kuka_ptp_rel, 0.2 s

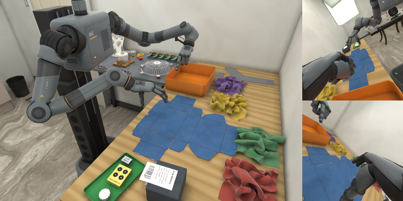R joints -15 35 -31 142 -5 -58 31, 448 -135 144, 33 9 -94, 90 28 34, 96, tips 17 -13 122, 29 106 123, 6 107 125, -18 107 121. L joints 26 50 -11 99 104 -91 -53, 514 209 177, -13 -23 -97, -4 97 -22, 0, tips 35 -77 95, 29 -107 123, 6 -40 65, -13 -38 59. Torso joints 682. Base. Camera 679 -836 639, -27 79 -55, 95 30 -4

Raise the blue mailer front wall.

L: PTP_REL {A1 0.02, A2 -0.01, A3 -0.01, A4 -0.05, A5 0.00, A6 -0.01, A7 -0.02}
SET_base({forward 0.0, left 0.0, turn_left -4.81})
